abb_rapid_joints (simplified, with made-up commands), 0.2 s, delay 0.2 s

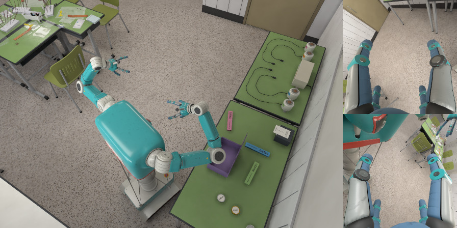R joints 63 42 -26 116 116 -82 65, 322 -50 1255, -28 75 -60, 93 36 1, 126, tips 0 -73 123, 72 0 123, 0 72 123, -72 0 123. L joints -10 71 72 139 -86 101 -60, 278 466 1287, 77 -2 -63, -2 -100 1, 126, tips 0 73 123, 73 0 123, 0 -73 123, -73 0 123. Torso joints 538. Base. Camera -209 -694 2501, 33 43 -84, 75 -65 -4
T_ROB_R: MoveAbsJ [63.5,41.5,-25.6,115.9,115.9,-81.8,65.1], v10, fine, tool0;
T_ROB_R: g_MoveTo 126.1;
T_ROB_R: Set_thumb [0.0,-72.6,123.2];
T_ROB_R: Set_index [72.4,0.0,123.3];
T_ROB_R: Set_middle [0.0,72.4,123.3];
T_ROB_R: Set_ring [-72.4,0.0,123.3];
T_ROB_L: MoveAbsJ [-10.1,71.3,71.9,138.7,-85.6,101.5,-59.6], v10, fine, tool0;
T_ROB_L: g_MoveTo 126.1;
T_ROB_L: Set_thumb [0.0,72.7,123.1];
T_ROB_L: Set_index [72.8,0.0,123.1];
T_ROB_L: Set_middle [0.0,-72.8,123.1];
T_ROB_L: Set_ring [-72.8,0.0,123.1];
Set_torso [538.2];
Set_base [0.0,0.0,0.0];

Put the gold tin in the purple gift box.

T_ROB_R: MoveAbsJ [63.4,41.6,-25.5,115.9,116.0,-81.8,65.0], v300, fine, tool0;
T_ROB_L: MoveAbsJ [-10.1,71.5,71.7,138.8,-85.7,101.3,-59.3], v500, fine, tool0;
Set_base [117.0,-3.3,-7.2];
